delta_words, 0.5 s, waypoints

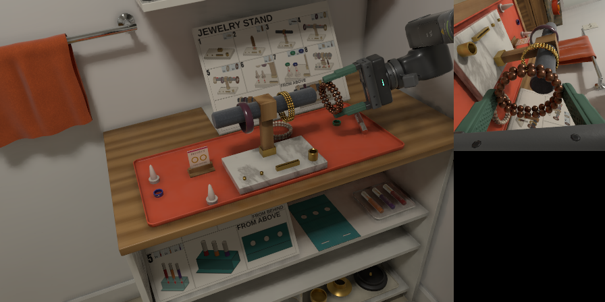R 203 423 807, -96 26 -5, -26 -95 16, 80. Base. Camera 569, -6 56 83, 99 11 0

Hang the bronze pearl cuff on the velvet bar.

R left 21 up 5 away 15 tipnear 5 cw 2 tipleft 10 close 8 B500500500
